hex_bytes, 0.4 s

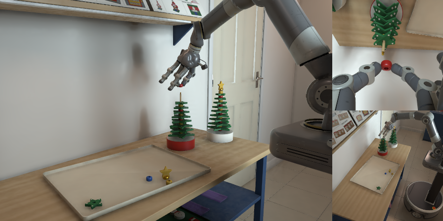R 73 137 1404, -33 89 33, -71 0 -71, 18, tips 0 -24 176, 30 101 173, 0 17 178, -30 110 169. Base. Camera 482, 0 20 98, 100 1 0

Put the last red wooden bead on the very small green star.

7EB751892800800800FB78008008008008008008008008008007A282C800800800
